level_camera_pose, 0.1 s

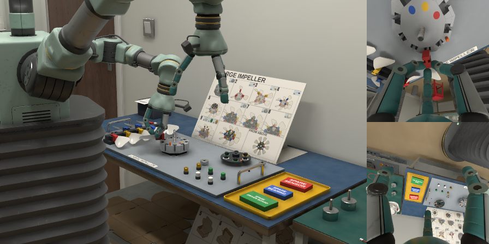R 57 242 1143, 0 100 0, -45 0 89, 142, tips 0 -82 147, 71 41 147, -71 41 147. L -98 497 1627, -23 97 1, 50 13 -85, 9, tips 0 15 146, 10 -8 145, -8 -5 144. Base. Camera 584, 0 27 96, 100 0 0
R514561536500600500455500589142t500500500i500500500m500500500 L476624657477597501550513415009t500500500i500500500m500500500 B500500500

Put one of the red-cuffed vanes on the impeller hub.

L475624657477597501550513415000t501486493i493513493m499502500
